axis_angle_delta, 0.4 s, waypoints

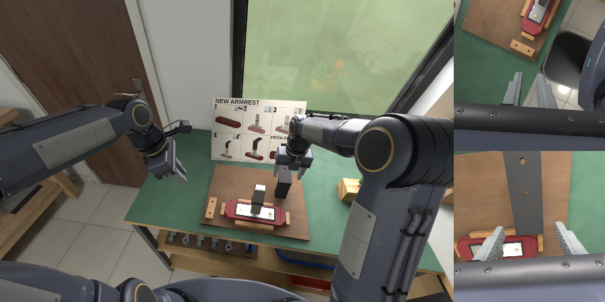R 506 -190 148, 0 0 -100, -9 -100 0, 76. L 378 155 282, 8 -30 -95, -97 -25 0, 21. Base. Camera 53 6 719, 70 4 -71, 6 -100 0

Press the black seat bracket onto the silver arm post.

right position: -0.1 0.0 -1.4; rotation: -0.09 1.00 0.02 0.3
left position: 0.0 0.0 0.0; rotation: 0.99 -0.10 -0.09 0.1
base: 0.0 0.0 0.0
